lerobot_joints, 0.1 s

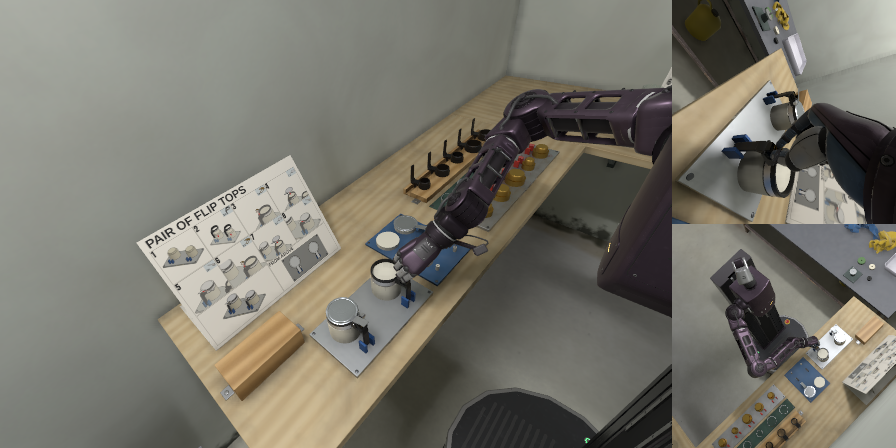R joints 73 29 -111 115 21 -39 26, 423 55 900, 43 1 -90, 8 100 5, 0, tips 13 31 104, 13 48 105, 5 37 60, -8 34 53, -18 33 48. Torso joints 737. Base. Camera 150 488 1512, 56 -51 -65, -74 -66 -12
{"j1.pos": 73.2, "j2.pos": 29.0, "j3.pos": -110.7, "j4.pos": 114.9, "j5.pos": 20.9, "j6.pos": -39.1, "j7.pos": 25.7, "grip.pos": 0, "thumb_x.pos": 12.9, "thumb_y.pos": 30.6, "thumb_z.pos": 104.3, "index_x.pos": 13.5, "index_y.pos": 47.8, "index_z.pos": 105.3, "middle_x.pos": 5.5, "middle_y.pos": 36.6, "middle_z.pos": 59.8, "ring_x.pos": -8.2, "ring_y.pos": 34.1, "ring_z.pos": 53.2, "little_x.pos": -18.2, "little_y.pos": 32.8, "little_z.pos": 48.2, "t1.pos": 737.4, "forward.pos": 0.0, "left.pos": 0.0, "turn_left.pos": 0.0}

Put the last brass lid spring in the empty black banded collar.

{"j1.pos": 73.2, "j2.pos": 29.0, "j3.pos": -110.7, "j4.pos": 114.9, "j5.pos": 20.9, "j6.pos": -39.1, "j7.pos": 25.7, "grip.pos": 6, "thumb_x.pos": 12.8, "thumb_y.pos": 27.3, "thumb_z.pos": 104.4, "index_x.pos": 12.9, "index_y.pos": 51.8, "index_z.pos": 105.5, "middle_x.pos": 5.5, "middle_y.pos": 36.6, "middle_z.pos": 59.7, "ring_x.pos": -8.2, "ring_y.pos": 34.2, "ring_z.pos": 53.9, "little_x.pos": -18.0, "little_y.pos": 32.8, "little_z.pos": 48.1, "t1.pos": 737.4, "forward.pos": 0.0, "left.pos": 0.2, "turn_left.pos": 0.0}
